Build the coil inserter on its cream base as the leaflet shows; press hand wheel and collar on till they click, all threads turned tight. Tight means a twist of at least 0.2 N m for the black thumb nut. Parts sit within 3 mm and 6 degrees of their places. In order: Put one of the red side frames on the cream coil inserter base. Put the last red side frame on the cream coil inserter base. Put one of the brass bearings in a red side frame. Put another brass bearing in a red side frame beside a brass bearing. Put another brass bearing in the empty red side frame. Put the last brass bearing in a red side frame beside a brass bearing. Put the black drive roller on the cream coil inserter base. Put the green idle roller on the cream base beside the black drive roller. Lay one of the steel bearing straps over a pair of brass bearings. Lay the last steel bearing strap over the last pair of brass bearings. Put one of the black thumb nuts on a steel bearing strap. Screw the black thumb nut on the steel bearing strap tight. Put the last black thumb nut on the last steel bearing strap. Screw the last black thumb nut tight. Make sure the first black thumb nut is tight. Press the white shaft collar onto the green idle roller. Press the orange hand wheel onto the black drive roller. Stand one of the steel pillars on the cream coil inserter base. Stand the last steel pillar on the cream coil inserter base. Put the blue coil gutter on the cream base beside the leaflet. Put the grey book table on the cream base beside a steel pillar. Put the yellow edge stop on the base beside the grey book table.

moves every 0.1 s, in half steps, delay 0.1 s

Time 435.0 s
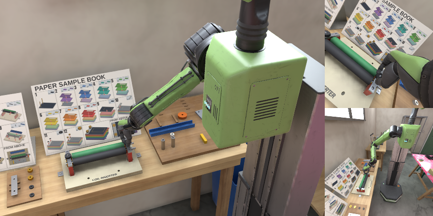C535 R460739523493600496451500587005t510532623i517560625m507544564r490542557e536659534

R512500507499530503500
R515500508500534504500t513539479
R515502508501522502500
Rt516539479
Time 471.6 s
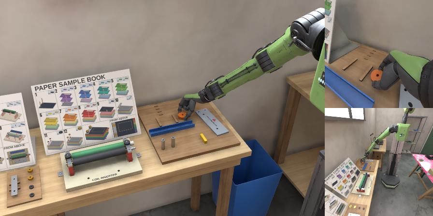C535 R521754590457587474449500586020t516522624i516570625m506544571r490540563e602663556

R501454530505504496500t503532489i504468488m500500497r500500497
R502420541512500492500t502524494i504476493m500500497
R499398540518494487500t501520495i503480495m500500497r500501497
R496410511526480481500t501523494i503477493m500500497
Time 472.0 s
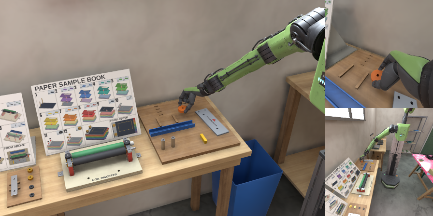C535 R522745595460589478450499587020t516522624i515571625m506544567r490540559e604654564

R498440477533468475500t502528492i504473491m500500497r500501498
R503470461534460473500t502532490i505469489m500501498r500501499
R508488461534456475500t503536487i506466486r500501499
R509500467535454476500t503534488i506467487r500501499
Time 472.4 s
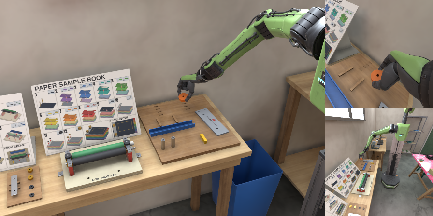C535 R522731594478597492433491574021t516522624i514571625m506544563r490542556e600634573

R509504472533454477500t501526493i504474492m500501499r500501499
R508508474534454479500t501520495i502480494r500501499
R505510478534456479500
R502510481533456482500t501521495
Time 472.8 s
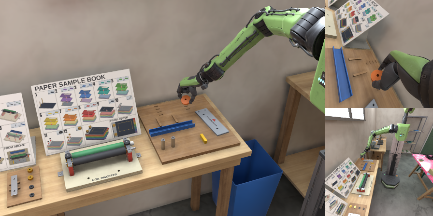C535 R524732589494599512412489546022t516521625i514571625m506545562r490543555e599633574

R501512484532458483500
R499512485532458483500
R497512484532458483500
R494510483532458483500
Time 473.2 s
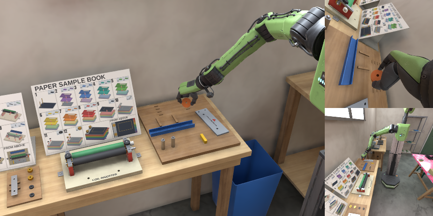C535 R525734586500594534401494515022t516521625i515571625m506546562r490543555e601639572

R491512482532460484500
R489512481532460484500
R486510480531460485500
R485508478531458485500
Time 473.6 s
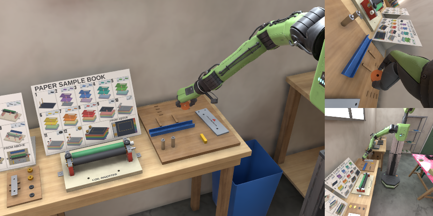C535 R523737583497584554401506486022t516521625i515571625m506546562r490543555e603646569

R484508476532458484500
R482506476532460484500
R478504473533460486500
R475504470532458487500
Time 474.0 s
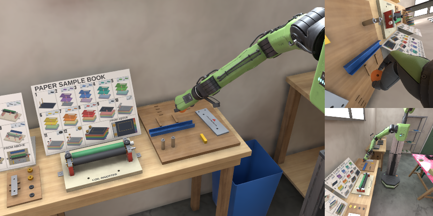C535 R519738580488571570411523461022t516521625i515571625m506546562r490543555e604653564

R474504468532458487500t502524494i503478494m500500501r500500501
R473502466533458486500t502522494i503479494
R472500465533458486500t502521495
R468498462534458488500t502526493i503475492
